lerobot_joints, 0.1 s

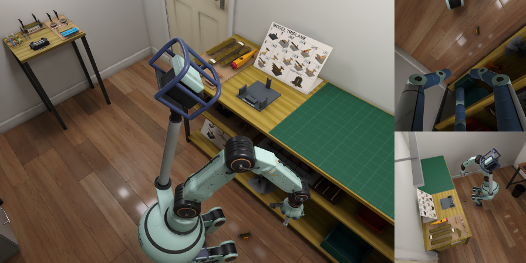R joints 17 14 111 3 42 -62, 432 -136 690, -1 -4 -100, 73 69 -3, 42, tips 0 -29 146, 25 15 147, -25 14 146. Torso joints 17. Base. Camera -75 -577 2016, 14 63 -77, 96 -26 -4
{"j1.pos": 17.0, "j2.pos": 14.0, "j3.pos": 110.8, "j4.pos": 2.7, "j5.pos": 41.6, "j6.pos": -61.9, "grip.pos": 30, "thumb_x.pos": 0.0, "thumb_y.pos": -29.3, "thumb_z.pos": 146.4, "index_x.pos": 25.3, "index_y.pos": 14.9, "index_z.pos": 146.6, "middle_x.pos": -24.8, "middle_y.pos": 14.2, "middle_z.pos": 146.3, "t1.pos": 17.2, "forward.pos": 0.0, "left.pos": 0.0, "turn_left.pos": 0.0}

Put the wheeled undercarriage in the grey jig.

{"j1.pos": 16.8, "j2.pos": 14.5, "j3.pos": 110.9, "j4.pos": 2.7, "j5.pos": 41.0, "j6.pos": -61.9, "grip.pos": 31, "thumb_x.pos": 0.0, "thumb_y.pos": -30.9, "thumb_z.pos": 146.4, "index_x.pos": 26.9, "index_y.pos": 15.9, "index_z.pos": 146.6, "middle_x.pos": -26.8, "middle_y.pos": 15.2, "middle_z.pos": 146.3, "t1.pos": 17.3, "forward.pos": 0.0, "left.pos": 0.2, "turn_left.pos": 0.0}
